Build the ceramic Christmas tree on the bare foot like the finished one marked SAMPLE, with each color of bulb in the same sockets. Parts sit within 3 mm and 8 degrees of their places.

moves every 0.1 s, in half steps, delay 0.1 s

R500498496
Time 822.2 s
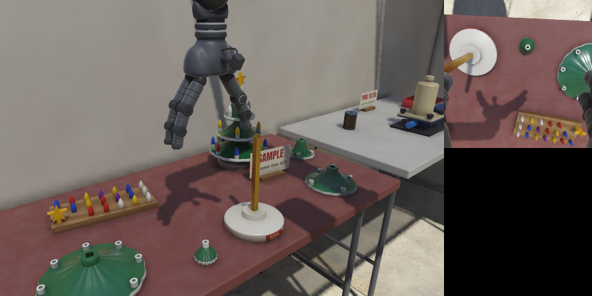C522 R496559415500600500420500440152t500408677i515590678m485590678e589436457

R500494496
R500482498e498488500
R500468498e498472500
R500454496e498462500
R500446496e500458500
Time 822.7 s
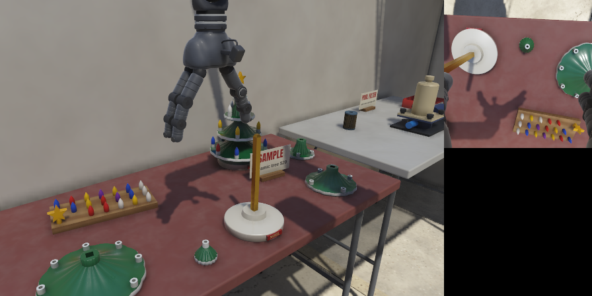C522 R496554415500600500420500440152t500408677i515590678m485590678e589430457

R500448498e500458500
R500456498e498462502
R500458496e496464502
R500452496e498460500
R500454496e498462500
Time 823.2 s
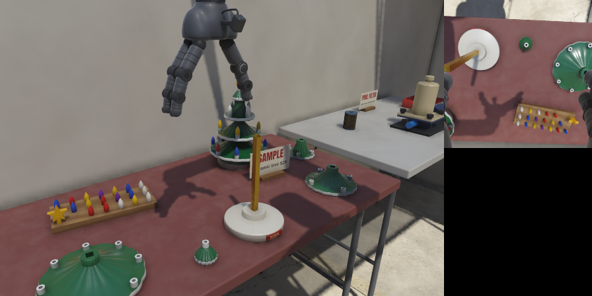C522 R496541415501600500420500440152t500408677i515590678m485590678e589418457

R500458496e498464500
R500458498e498464500
R500460498e498466502
R500464498e496468502
R500476496e494476502
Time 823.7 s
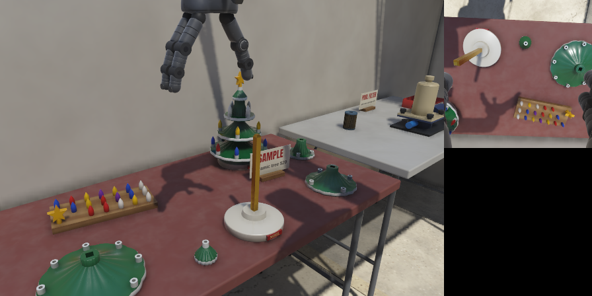C522 R496531416500600500420500440152t500408677i515590678m485590678e589407457

R500488496
hold
hold
hold
hold
B500501501
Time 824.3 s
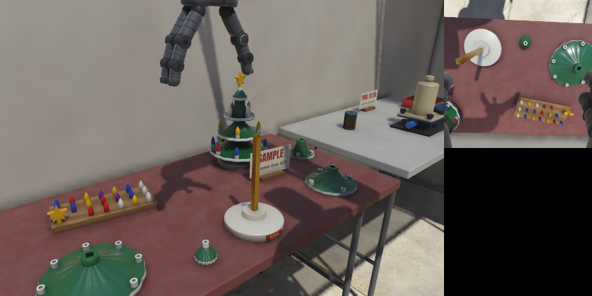C522 R496530416500600500420500440152t500408677i515590678m485590678e589406457

B501503509
B502508521
B504513535
B505518547
B506522557
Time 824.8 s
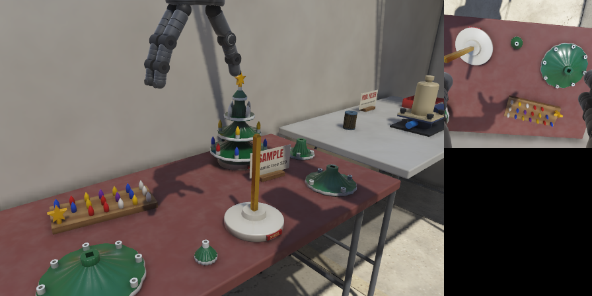C522 R484529404500600500425500434152t500408677i515590678m485590678e568406451

B507526566
B507528573
B507530577
B507530578
B507530576
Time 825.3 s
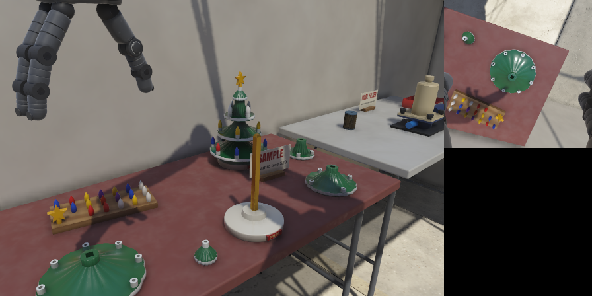C522 R449530357501600500444500417152t500408677i515590678m485590678e518405424

B507528572
B507526566
B506522557
B505518546
B503513535
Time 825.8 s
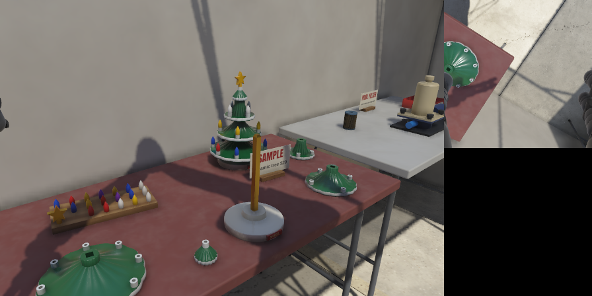C522 R429530307501600501465501406152t500408677i515590678m485590678e482405391

B502508521
hold
hold
hold
hold
